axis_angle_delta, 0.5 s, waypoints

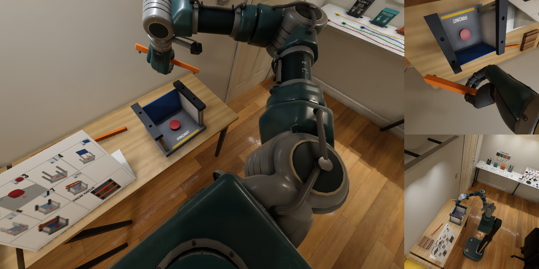R 574 -243 328, 66 -54 -52, -8 63 -77, 13, tips 15 30 124, 25 57 126, 6 59 125, -10 43 56, -22 42 51. Base. Head -37 62. Camera 104 -43 663, 37 -28 -89, -60 -80 0

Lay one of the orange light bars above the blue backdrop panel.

position: -3.5 6.8 -4.5; rotation: -0.81 -0.29 0.51 35.1; gripper: 0.0; thumb: 0.3 1.8 -0.6; index: -0.3 -1.3 -0.5; middle: -0.1 -0.6 -0.2; ring: 0.0 0.0 0.0; little: 0.0 0.0 0.0
base: 0.0 0.0 0.0
